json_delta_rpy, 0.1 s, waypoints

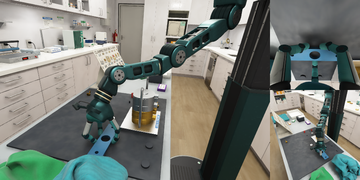R 562 397 905, 0 0 -100, -57 -82 0, 50, tips 0 -27 148, 21 12 148, -42 24 153. Base. Camera 397 826 1287, 10 -92 -38, -99 -13 5

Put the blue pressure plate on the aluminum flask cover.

{"arm": {"position": {"x": 0.0, "y": 0.0, "z": 8.0}, "rotation": {"roll": 0.0, "pitch": -0.1, "yaw": -0.1}, "grip": 0.23, "thumb": {"thumb_x": 0.0, "thumb_y": 0.9, "thumb_z": -0.5}, "index": {"index_x": -4.1, "index_y": -2.4, "index_z": -1.5}, "middle": {"middle_x": 26.4, "middle_y": -15.4, "middle_z": -7.5}}}
